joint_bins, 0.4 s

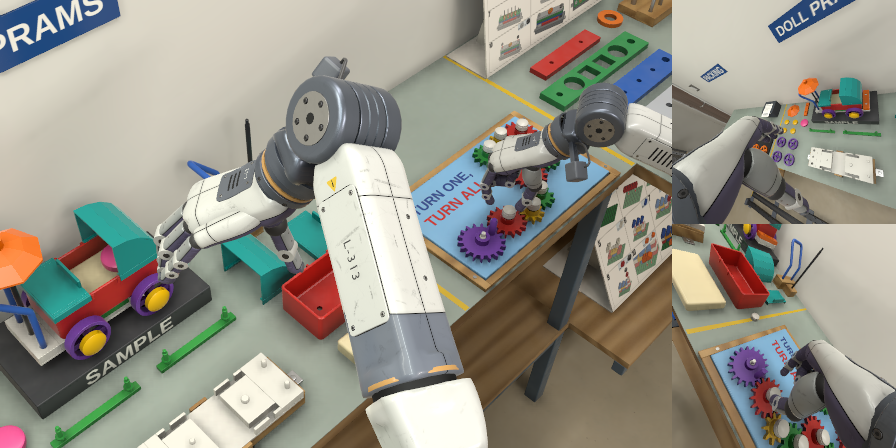R joints -41 24 45 133 45 -70 0, 287 -459 71, 1 -1 -100, 98 -20 1, 19, tips 15 23 125, 15 70 126, 6 44 67, -10 40 61, -22 41 54. L joints 99 13 -70 80 61 -97 60, 624 -2 420, 0 0 -100, -100 0 0, 96, tips 15 12 123, 21 -106 124, 4 -106 125, -13 -107 122, -28 -104 102. Torso joints 725. Base. Camera 484 548 1074, 5 -68 -73, -100 -9 1

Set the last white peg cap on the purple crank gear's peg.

173 151 87 123 100 103 164 48 128 128 128 128 127 128 128 127 131 128 128 129 128 128 130 128 128 128 129 128 128 128 255 128 128 128 128 128 128 128 128 128 128 128 128 128 128 128 128 128 128 128
